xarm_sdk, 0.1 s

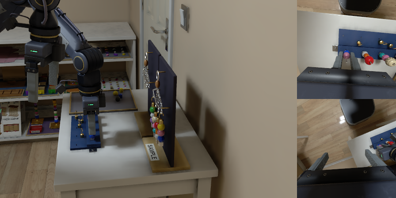R 377 -312 268, -11 2 -99, 30 95 -2, 110. L 486 -116 51, -1 0 -100, 0 100 0, 21. Base. Camera 486 -1196 594, 15 91 -38, 99 -16 0
right.set_servo_cartesian([376.7, -312.0, 267.8, -178.9, -6.5, 162.2])
right.set_gripper_position(850)
left.set_servo_cartesian([486.0, -115.6, 51.4, 179.8, -0.3, -179.9])
left.set_gripper_position(165)
base.move(0.0, 0.0, 0.0)

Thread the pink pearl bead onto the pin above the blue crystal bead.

right.set_servo_cartesian([376.7, -312.2, 267.8, -178.9, -6.5, 162.2])
left.set_servo_cartesian([486.0, -115.9, 51.3, 179.8, -0.3, -179.9])
left.set_gripper_position(229)
base.move(0.2, 0.0, 0.0)
